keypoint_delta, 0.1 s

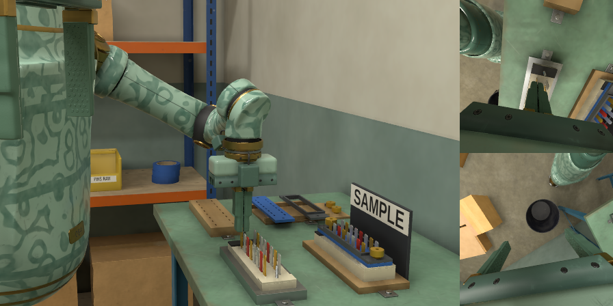R -130 47 418, 0 100 0, 14 0 99, 110. L 23 312 995, -1 100 0, 96 1 26, 1. Base. Camera 384, 0 18 98, 100 -1 0

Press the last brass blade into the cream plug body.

R500500500 L500504500
